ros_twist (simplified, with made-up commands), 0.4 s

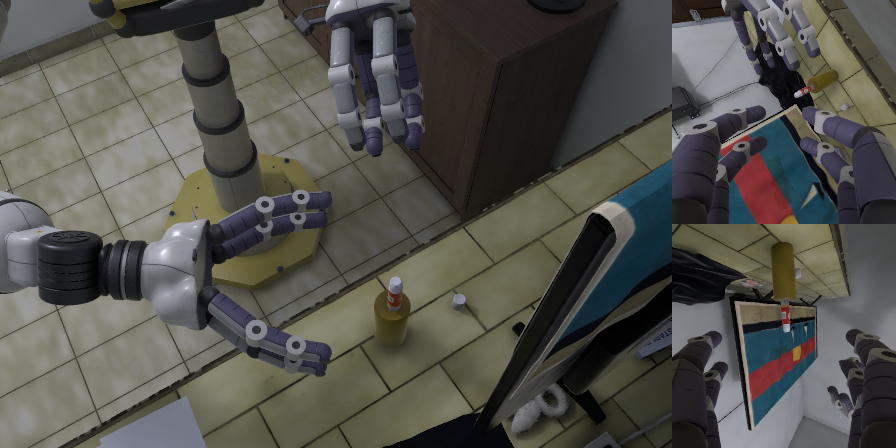R 915 49 221, 31 94 -16, -95 32 5, 202, tips 29 -117 235, 29 117 235, -29 117 235, -29 -117 234. L 790 201 343, 84 -18 -51, -40 45 -80, 60, tips 29 42 234, 29 -43 235, -29 -43 235, -29 43 235. Camera 1326 -27 1003, -53 14 -84, 32 95 -4

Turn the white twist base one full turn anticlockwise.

right_twist: {linear: {x: -0.004, y: -0.009, z: 0.006}, angular: {x: 0.00, y: 0.00, z: 0.00}}
right_gripper: {position: 0.202}
right_thumb: {thumb_x: 0.000, thumb_y: 0.000, thumb_z: 0.000}
right_index: {index_x: 0.000, index_y: 0.000, index_z: 0.000}
right_middle: {middle_x: 0.000, middle_y: 0.000, middle_z: 0.000}
right_ring: {ring_x: 0.000, ring_y: 0.000, ring_z: 0.000}
left_twist: {linear: {x: 0.000, y: -0.002, z: 0.000}, angular: {x: 0.00, y: 0.00, z: 0.00}}
left_gripper: {position: 0.060}
left_thumb: {thumb_x: 0.000, thumb_y: 0.000, thumb_z: 0.000}
left_index: {index_x: 0.000, index_y: 0.000, index_z: 0.000}
left_middle: {middle_x: 0.000, middle_y: 0.000, middle_z: 0.000}
left_ring: {ring_x: 0.000, ring_y: 0.000, ring_z: 0.000}
